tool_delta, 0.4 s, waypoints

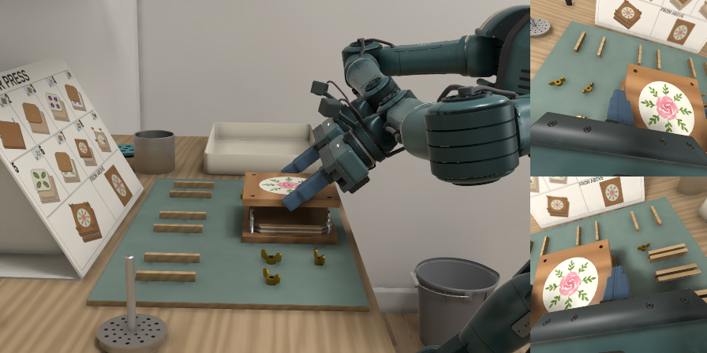R 50 310 1122, -76 65 1, 1 0 100, 0. L 49 309 954, -76 65 -1, -1 1 100, 0. Base. Camera 392, 1 27 96, 100 -2 0

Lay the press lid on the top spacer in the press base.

R492497506501500500500 L493502506499500501501 B500500500
